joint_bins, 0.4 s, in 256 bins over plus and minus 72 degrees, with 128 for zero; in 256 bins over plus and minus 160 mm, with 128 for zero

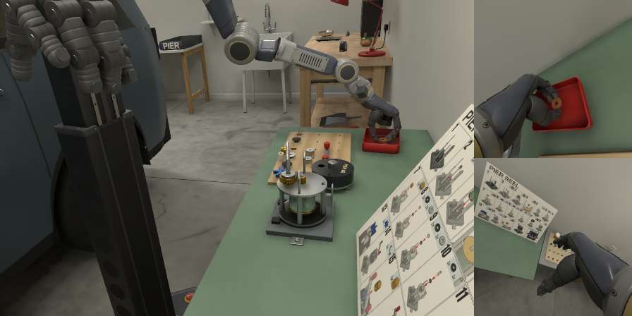R joints 93 49 -53 120 60 -100 1, 369 -392 1248, 0 0 -100, 100 0 0, 96, tips 15 -12 123, 21 106 124, 4 106 125, -13 107 122, -28 104 102. L joints 54 31 -43 43 24 -30 -4, 531 475 873, 2 1 -100, -92 -38 -2, 21, tips 15 -28 124, 24 -65 125, 7 -63 125, -10 -41 62, -22 -40 56. Torso joints 817. Base. Camera 627 -578 1288, -45 79 -42, 88 46 -8

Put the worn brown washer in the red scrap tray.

128 128 128 128 128 128 128 255 128 128 128 128 128 128 128 128 128 128 128 128 128 128 128 129 127 128 130 126 126 130 78 128 132 128 128 123 128 128 124 128 128 128 128 128 128 128 128 128 128 128
